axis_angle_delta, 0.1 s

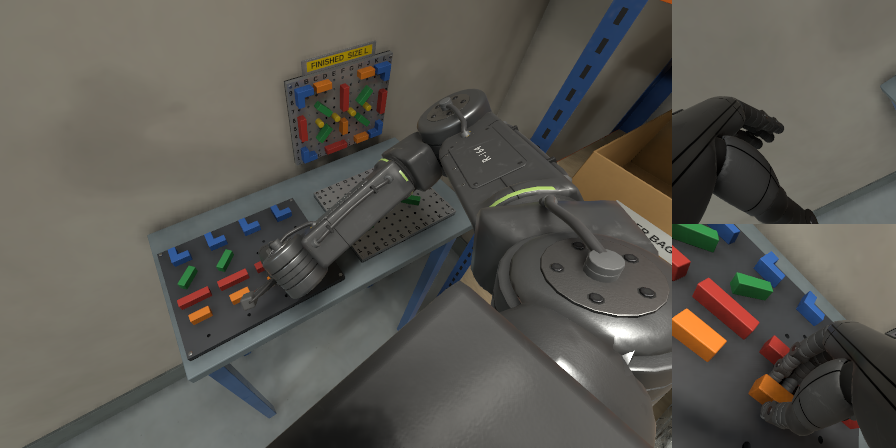R 418 -142 910, 0 0 -100, 99 -14 0, 13, tips 13 26 105, 20 52 106, 5 52 106, -8 34 55, -18 33 50. L 460 221 1209, 0 0 -100, -100 0 0, 81, tips 13 10 103, 18 -89 104, 3 -90 105, -11 -90 102, -24 -88 86. Base. Head -38 53. Camera 111 -46 1480, 47 -38 -80, -62 -78 0

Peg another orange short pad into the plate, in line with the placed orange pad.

right position: 0.0 0.0 0.0; gripper: 0.0; thumb: 0.2 1.6 -0.6; index: -0.2 -0.7 -0.3; middle: 0.0 -1.0 -0.4; ring: 0.0 0.0 -0.3; little: 0.1 0.0 -0.1
left position: 0.0 0.0 0.0; rotation: 0.34 -0.93 0.16 0.1
base: 0.0 0.0 0.0
